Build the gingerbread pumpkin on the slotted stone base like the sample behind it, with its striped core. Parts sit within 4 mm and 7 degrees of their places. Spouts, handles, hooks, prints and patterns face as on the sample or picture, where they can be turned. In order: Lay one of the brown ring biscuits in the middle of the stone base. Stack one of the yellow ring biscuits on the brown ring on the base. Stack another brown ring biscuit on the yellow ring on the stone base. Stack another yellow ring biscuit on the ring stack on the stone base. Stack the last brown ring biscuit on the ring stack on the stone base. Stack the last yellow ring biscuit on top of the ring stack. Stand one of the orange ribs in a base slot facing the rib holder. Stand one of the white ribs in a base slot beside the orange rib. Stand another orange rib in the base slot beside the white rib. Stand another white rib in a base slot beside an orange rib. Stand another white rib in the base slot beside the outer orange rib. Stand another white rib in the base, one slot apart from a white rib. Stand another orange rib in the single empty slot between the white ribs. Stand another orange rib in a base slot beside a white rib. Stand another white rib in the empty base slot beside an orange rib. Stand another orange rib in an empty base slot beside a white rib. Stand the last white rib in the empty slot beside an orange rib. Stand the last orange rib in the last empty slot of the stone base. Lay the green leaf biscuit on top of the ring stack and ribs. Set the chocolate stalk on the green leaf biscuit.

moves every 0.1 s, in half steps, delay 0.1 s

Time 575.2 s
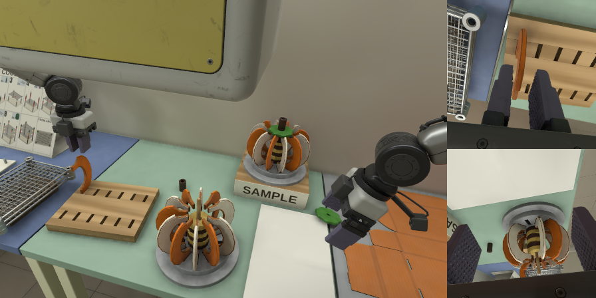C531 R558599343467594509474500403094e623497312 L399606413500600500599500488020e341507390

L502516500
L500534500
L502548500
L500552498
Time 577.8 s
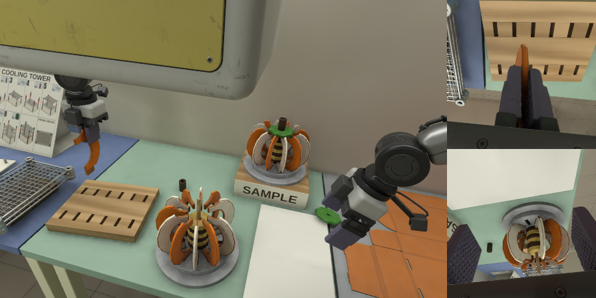C531 R558599343467594509474500403094e623497312 L415593405500600500595500467006e343506393

L614468446500544500500
L616468446498544500500
L614468446498542500500e603552563
L612468447500542500500e617548561
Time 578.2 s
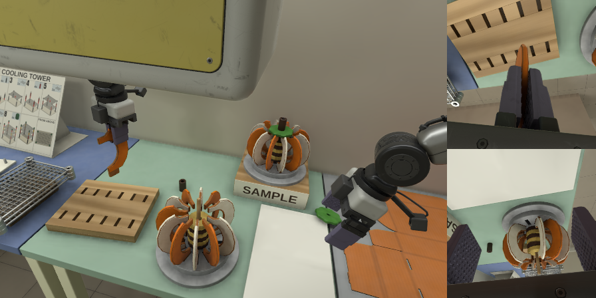C531 R558599343467594509474500403094e623497312 L438587394500600500580500440006e358517404

L614466446500544500500e628546558
L614468446500544500500e638544550
L614466446500542500500e647534543
L612468447500542498500e650526532
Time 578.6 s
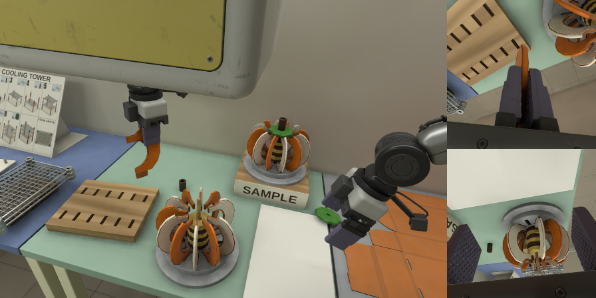C531 R558599343467594509474500403094e623497312 L462580383500600501558501419006e384527416

L614466446498544499500
L614468446498544500500
L614470446500542500500
L614484446500542500500
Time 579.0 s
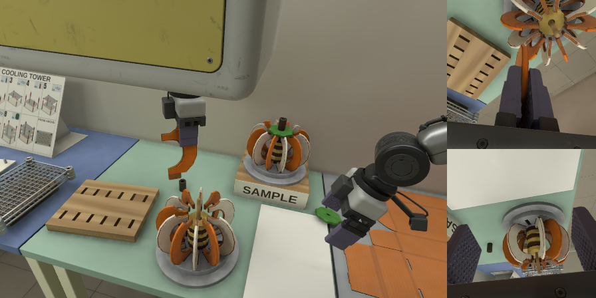C531 R558599343467594509474500403094e623497312 L488573371500600500527500404006e423531420

L611504449500542500500
L594544456500536498500
L570582466500528498500e565520463
L538614480500516500500e526532465
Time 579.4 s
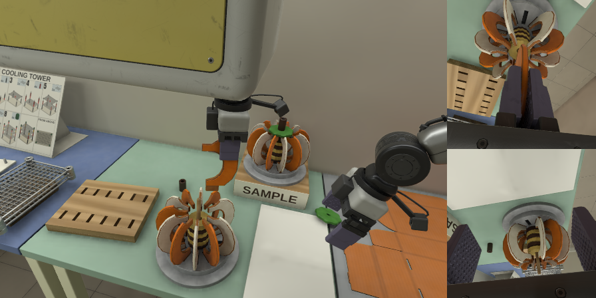C531 R558599343467594509474500403094e623497312 L507580362500600500502500400006e445533414

L517626494e501540465
L502628500e487546464
L496620501500500498500e485542467
L496594501
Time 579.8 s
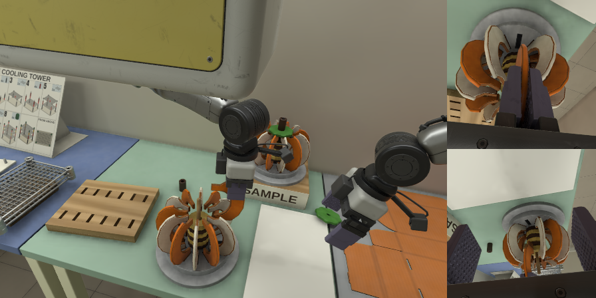C531 R558599343467594509474500403094e623497312 L510602361499600500499500400006e445539408

L496564501
L498530500
L498510500
hold
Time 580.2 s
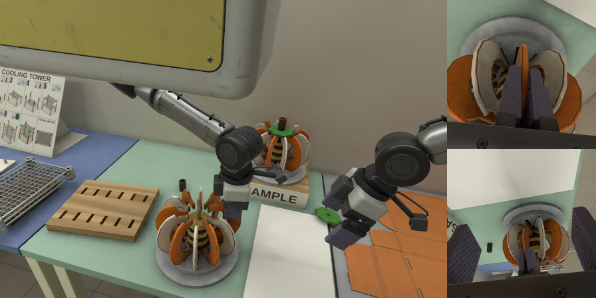C531 R558599343467594509474500403094e623497312 L509613361500600500499500400006e444545404

hold
L500506500
L500514500
L500518500
L500518500
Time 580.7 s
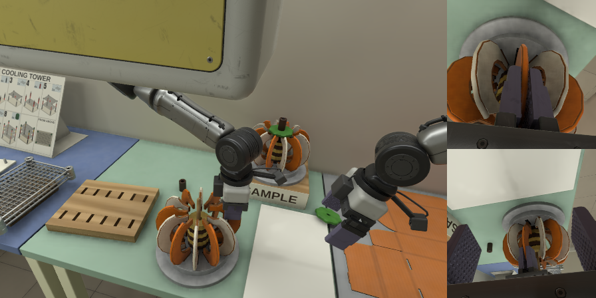C531 R558599343467594509474500403094e623497312 L509615361500600500499500400006e444545403

L500518500
L500518500
L500512500
hold
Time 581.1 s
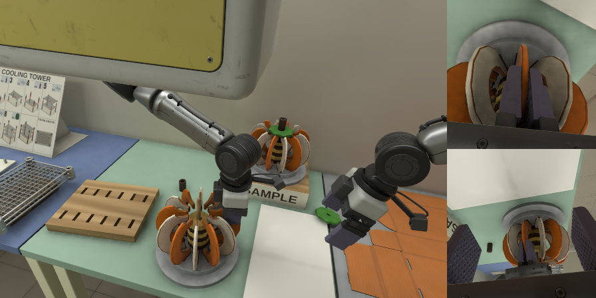C531 R558599343467594509474500403094e623497312 L509619361500600500499500400006e443546402

hold
hold
L500500500500498500510
L500500500500498500508
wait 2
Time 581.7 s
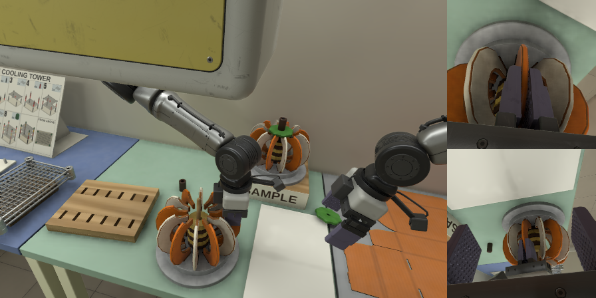C531 R558599343467594509474500403094e623497312 L509619361500600500500500400006e443547402

hold
hold
hold
hold
